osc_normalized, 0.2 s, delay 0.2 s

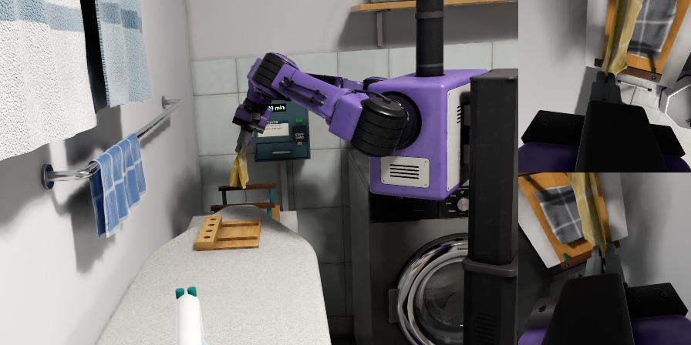R 699 -151 275, 29 29 -91, 79 46 40, 9. L 638 -43 275, 41 9 -91, -80 -45 -40, 3. Base. Camera -427 1341 612, 57 -79 -23, -82 -57 -7

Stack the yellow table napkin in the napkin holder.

[0.095, 0.032, -0.101, 0.061, -0.094, 0.005, 0.90, 0.094, 0.029, -0.110, 0.061, -0.087, 0.011, 0.91, 0.000, 0.000, 0.000]
